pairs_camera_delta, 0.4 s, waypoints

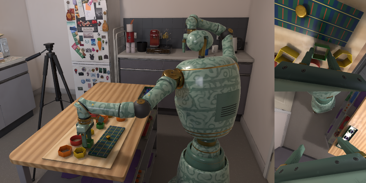R 398 -311 1621, 2 93 36, -89 18 -42, 110. L -265 268 1149, 2 93 37, -20 36 -91, 44. Base. Camera 695, -2 -93 -36

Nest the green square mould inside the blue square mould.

R: position x=+0 y=+0 z=+0 rotation rx=+0.2 ry=+0.0 rz=+0.0 | L: position x=+18 y=-48 z=+19 rotation rx=+0.0 ry=-0.6 rz=+0.1 grip=-4 | base forward=+0 left=+0 turn_left=+0.0
